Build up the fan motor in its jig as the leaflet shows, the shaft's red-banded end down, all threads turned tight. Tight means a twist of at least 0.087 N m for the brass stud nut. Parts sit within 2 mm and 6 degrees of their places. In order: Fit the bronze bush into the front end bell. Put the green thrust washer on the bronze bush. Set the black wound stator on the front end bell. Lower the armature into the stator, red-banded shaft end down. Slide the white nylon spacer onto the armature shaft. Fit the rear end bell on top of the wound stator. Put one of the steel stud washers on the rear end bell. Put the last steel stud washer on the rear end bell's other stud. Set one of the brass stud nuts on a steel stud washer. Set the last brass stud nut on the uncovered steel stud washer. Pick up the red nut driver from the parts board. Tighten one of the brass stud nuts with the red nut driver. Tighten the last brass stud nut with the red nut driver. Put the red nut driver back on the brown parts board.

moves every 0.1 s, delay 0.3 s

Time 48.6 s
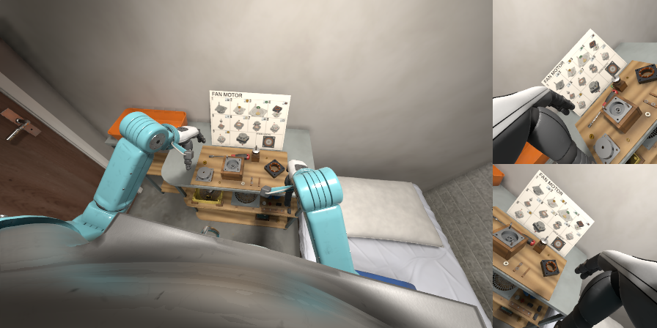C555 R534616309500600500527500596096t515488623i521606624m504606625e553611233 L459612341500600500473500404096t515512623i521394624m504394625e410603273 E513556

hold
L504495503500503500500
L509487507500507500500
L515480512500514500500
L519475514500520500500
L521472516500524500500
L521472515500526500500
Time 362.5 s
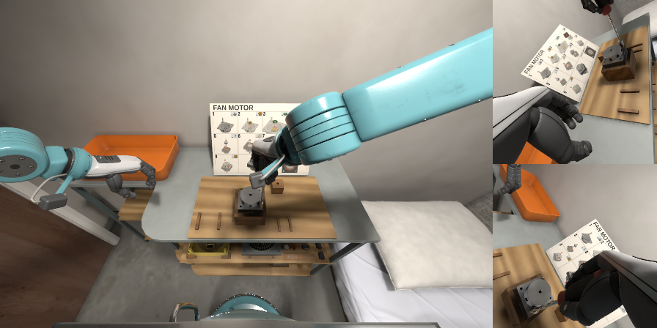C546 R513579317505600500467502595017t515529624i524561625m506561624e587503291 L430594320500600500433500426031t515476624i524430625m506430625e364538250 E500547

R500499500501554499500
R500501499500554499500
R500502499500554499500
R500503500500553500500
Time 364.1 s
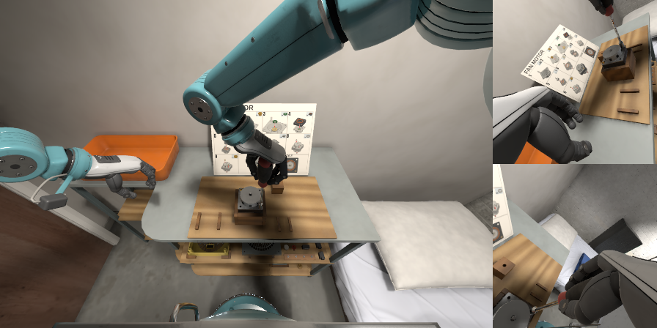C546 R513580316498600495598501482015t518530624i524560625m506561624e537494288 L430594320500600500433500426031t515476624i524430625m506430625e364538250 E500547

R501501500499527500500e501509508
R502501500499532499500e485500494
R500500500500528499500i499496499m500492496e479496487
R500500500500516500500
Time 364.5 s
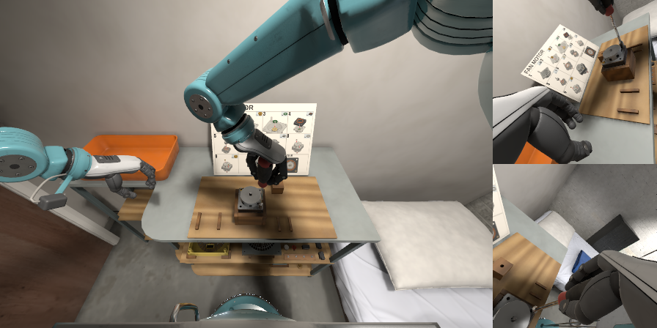C546 R512580316497600495596501473015t517531624i523560625m506562625e539496290 L430594320500600500433500426031t515476624i524430625m506430625e364538250 E500547

R500500500500505500500
Rt506515496m499491497
hold
R500500500500497500500
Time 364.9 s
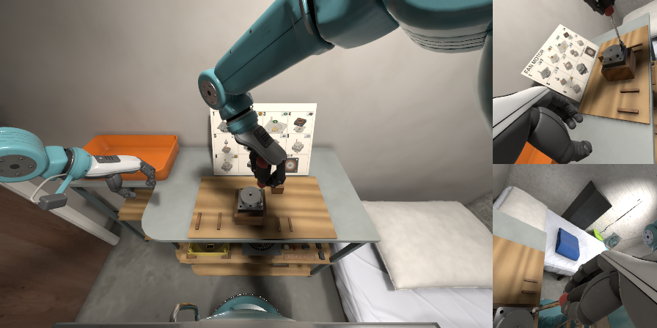C546 R513580316496600496580501440014t513530624i523557624m507562624e534495287 L430594320500600500433500426031t515476624i524430625m506430625e364538250 E500547

R500500500500490500500t502513496m500490496e503500502
R500500499500483500500e507501505
R500501499499480499500e511503507
R500501500500483500500e511504508
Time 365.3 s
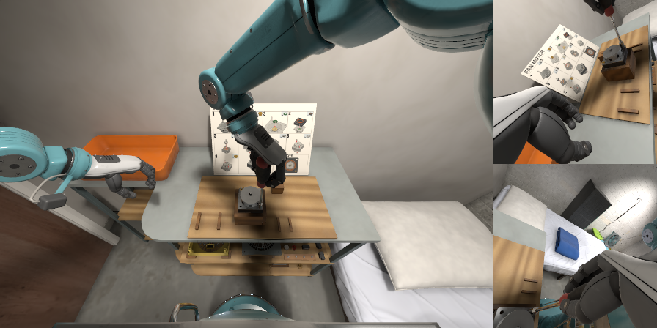C546 R513580316496600496581501441012t517532624i523556624m506562625e534495287 L430593320500600500433500426031t515476624i524430625m506430625e364538250 E500547

R500500500500491500500t499513496
R500500500
hold
Rt497513496
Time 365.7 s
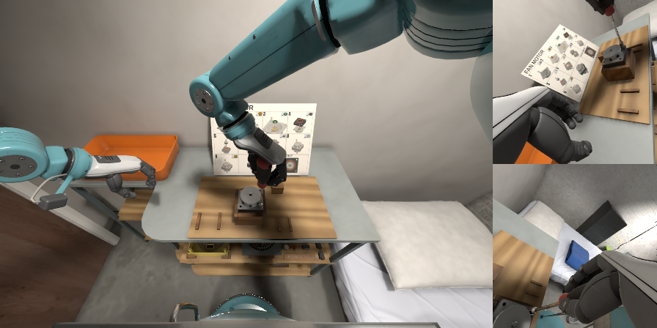C546 R513580316497600495593501463012t519532623i523557624m507561625e538496290 L430594320500600500433500426031t515476624i524430625m506430625e364538250 E500547

R500500500500499500500
R500500500500495500500e504502503
R500500500500493500500
hold
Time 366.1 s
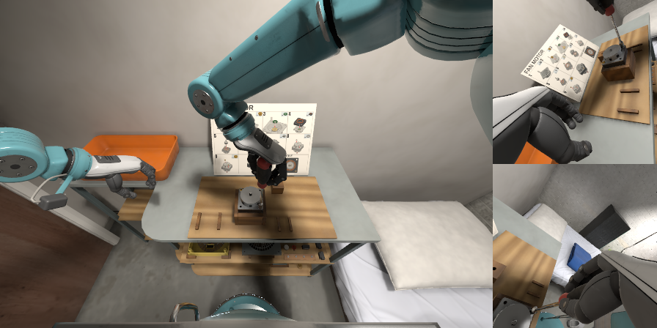C546 R513580316497600495594501465012t518532623i523557624m507561625e539496290 L430594320500600500433500426031t515476624i524430625m506430625e364538250 E500547

Rt496513496i500498500m499490495
hold
hold
R500500500500503500500
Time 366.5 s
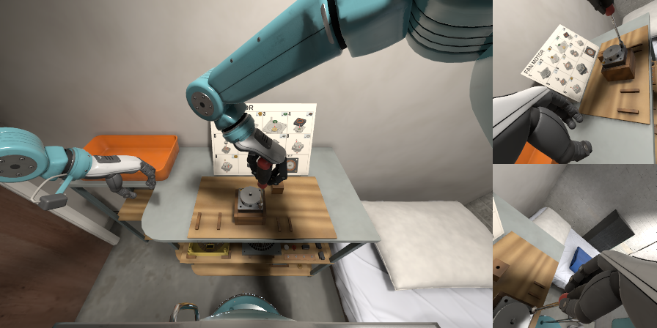C546 R513580316497600495596501472012t518532623i523557624m507561625e540496290 L430594320500600500433500426031t515476624i524430625m506430625e364538250 E500547

R500500500500506500500e503505505
hold
Rt495512496
hold
hold
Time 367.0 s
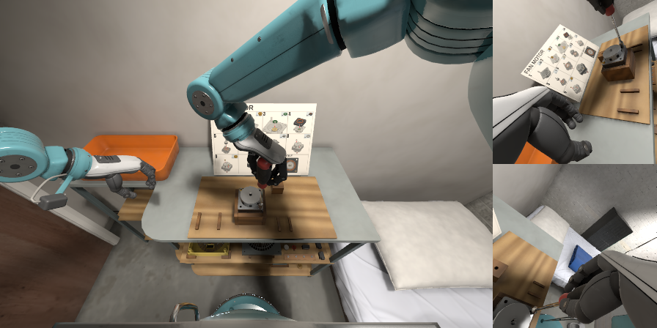C546 R513580316497600495595501467012t518532624i523557625m506561624e540497291 L430594320500600500433500426031t515476624i524430625m506430625e364538250 E500547

R500499500
R500497500
R500495500e503501502
R500500500e500500500
hold
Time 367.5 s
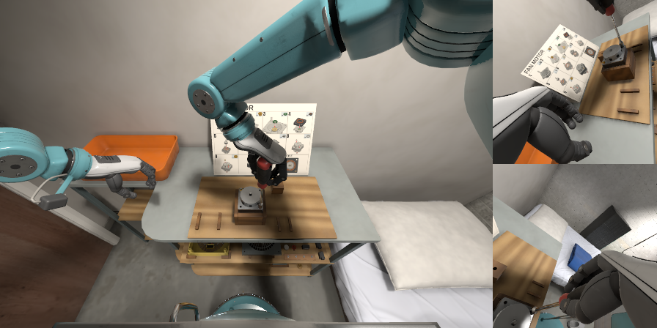C546 R513580316497600495594501466012t517532624i523557625m506562624e541498291 L430594320500600499433500426031t515476624i524430625m506430625e364538250 E500547

hold
hold
hold
Rt495512496i500499500
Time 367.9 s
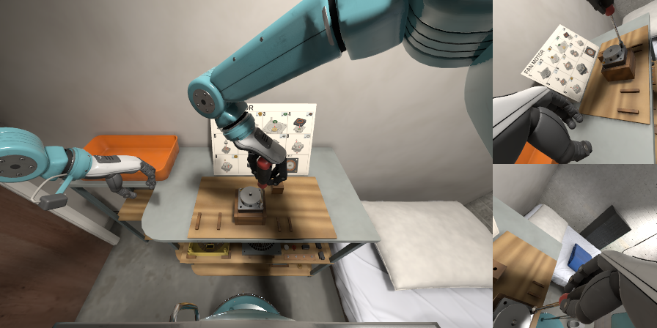C546 R513580316497600495594501466012t517532624i523557625m506562624e541498291 L430594320500600500433500426031t515476624i524430625m506430625e364538250 E500547

hold
R501499502498500500500
R502500505496500501500e506509508
R502500508495500502500e509511510
R503500508495500502500e508512510
R502500505496500501500e505508506
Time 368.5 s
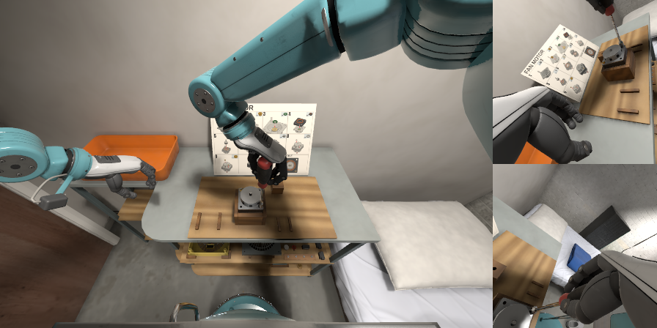C546 R513580316497600493594501466012t516532624i523557625m506562624e541498292 L430594320500600500433500426031t515476624i524430625m506430625e364538250 E500547

Re502504503
hold
hold
R500499500t496511497
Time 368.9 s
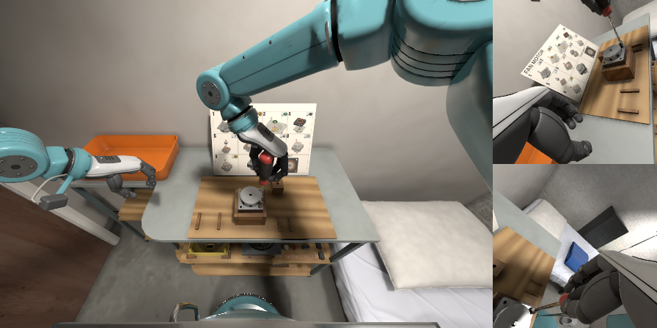C546 R514580319494599487594501466012t516532624i523557625m506562625e544502295 L430594320500600499433500426031t515476624i524430625m506430625e364538250 E500547

R500498500501500500500t498505499i500500499m500495498e503502502
R500497498503500499500t500500499i500501500m500501500e504500501
R500497496504500498500t500499500
R498497495506500498500t500499500i500502501m500502500e492488491
R498498494507500497500t500498500i500503500m500502500e485483485
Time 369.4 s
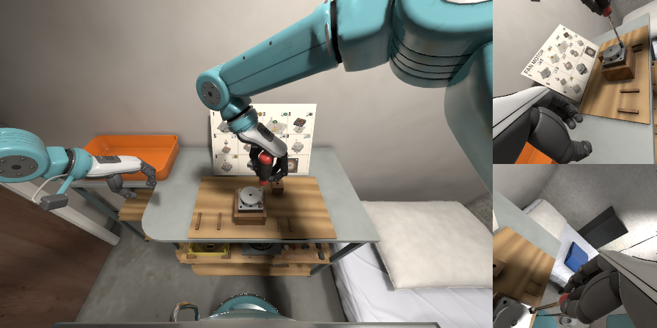C546 R514580319495599487594501466013t516532624i523556625m506562625e545503296 L430594320500600499433500426031t515476624i524430625m506430625e364538250 E500547

R499499495506500497500t500497500i500504500m500503500e482483483
R500500496505496498500t499494500i500510500m500505500e487486486
R501501497503479499500t499496500m500504500e505494497
R501501499501460500500m500502500e523505511
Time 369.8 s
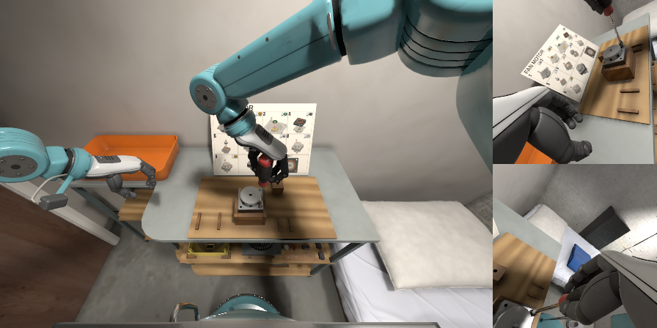C546 R513579317498600495594500466017t516529624i523559625m506565625e542499293 L430594320500600500433500426031t515476624i524430625m506430625e364538250 E500547

R501501501499449500500e538513519
R500500502500448500500e536509514
R499500501501453501500
R499500500500462500500
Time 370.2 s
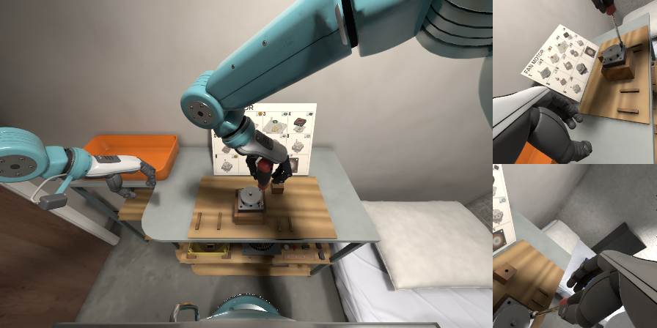C546 R514579316501600500600499495029t515525624i523568625m506569625e544496291 L430594320500600499433500426031t515476624i524430625m506430625e364538250 E500547

R500500500500478500500
R500500501500492500500
R500500501
hold
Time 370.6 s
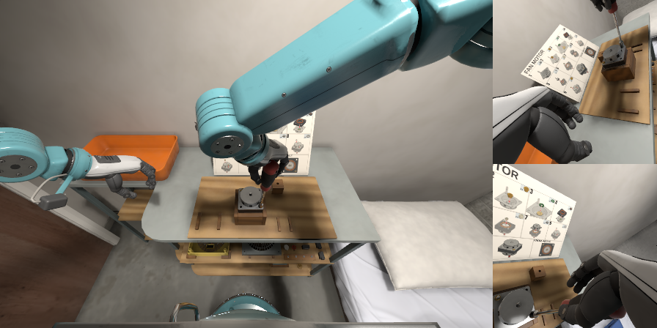C546 R513579316501600500581500559029t515525624i523569625m506569625e556498294 L430594320500600500433500426031t515476624i524430625m506430625e364538250 E500547

R500500499t500496500i500504500m500504500
R499499496502500499500i500505500
R499499493505500499500
R500499491506500501500
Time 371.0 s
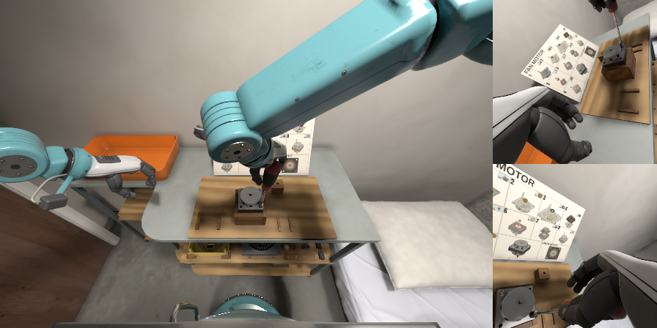C546 R514579316501600500576500565030t515525624i523569625m506569625e557497294 L430594320500600500433500426031t515476624i524430625m506430625e364538250 E500547

R503500491506500503500
R505500493506500504500
R505501494505500504500
R503502496
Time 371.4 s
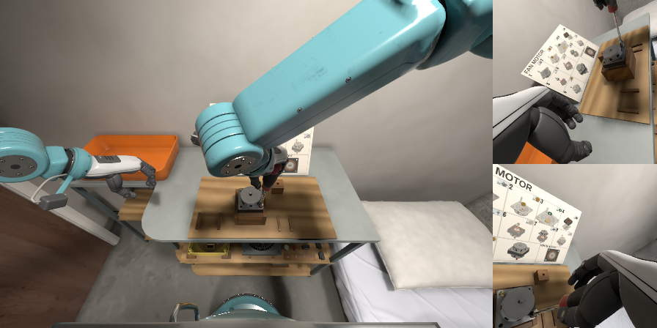C546 R513579314500600507576496564037t515521624i523574625m506573625e556496293 L430594320500600500433500426031t515476624i524430625m506430625e364538250 E500547

R501502499
R500501501500500500500
hold
hold
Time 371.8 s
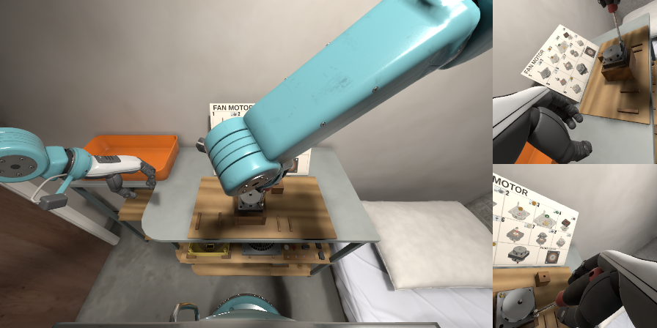C546 R515579312496599512576495564038t515521624i523574625m506573625e557494292 L430594320500600500433500426031t515476624i524430625m506430625e364538250 E500547

hold
R501501499t500504500i500496500m500495500
hold
R501501500i500496500m500495500
Rt500503500i500496500m500495500
Ri500496500m500495500
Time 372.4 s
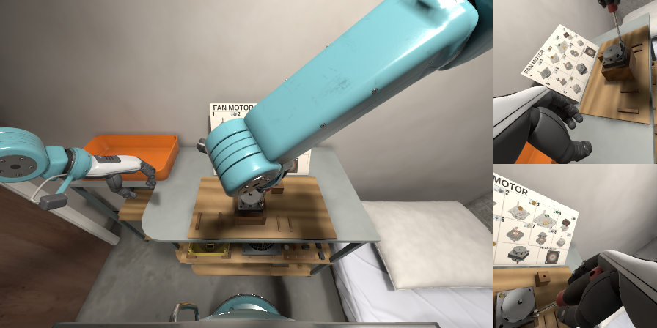C546 R515580312496599512576495564034t515523624i523572625m506571625e557495292 L430594320500600500433500426031t515476624i524430625m506430625e364538250 E500547

Rt500503500i500496500m500495500
Ri500496500m500495500
Rt500503500i500496500m500495500
Rt500503500i500496500m500495500
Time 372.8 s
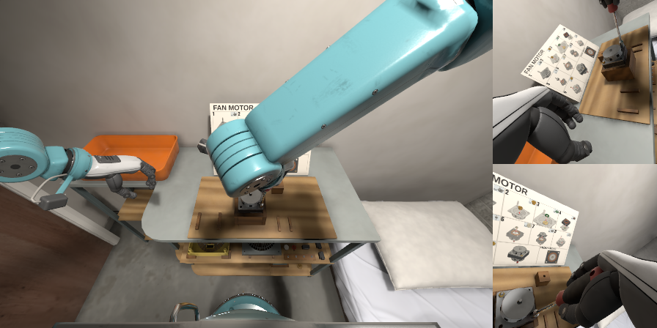C546 R515580312496599512576495564025t515526624i523567625m506565625e557495292 L430594320500600500433500426031t515476624i524430625m506430625e364538250 E500547

Rt500499500i500495500m500500499
Rt500505499i500498499m500498499
Rt501511498i499497499m500496498
Rt501512497m500495498
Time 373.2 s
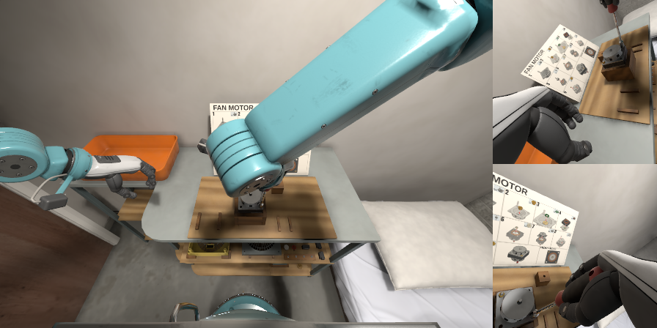C546 R515580312496599512576495564020t515527624i524563626m506560626e557495292 L430594320500600500433500426031t515476624i524430625m506430625e364538250 E500547

R500500503498500500500
R499499507495500499500t501511497i500494498m499494498
R498499509494500499500
R498499509494500499500m499493498
